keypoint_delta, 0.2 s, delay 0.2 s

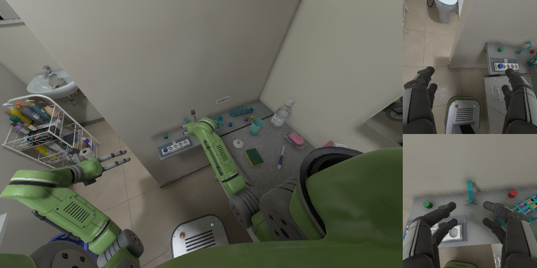R -58 601 503, -29 71 64, 92 3 38, 49, tips 18 -33 146, 18 33 146, -18 33 147, -18 -33 146. L -391 543 246, 9 80 59, 88 -34 33, 126, tips 18 74 147, 18 -74 147, -18 -74 147, -18 74 147. Base. Head -16 53. Camera 1620, 0 80 60, 100 0 0

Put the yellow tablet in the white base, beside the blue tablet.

R574481547526503521543503495t500500500i500500501m500500500r500499500 L500500500500500500500500500 B500500500
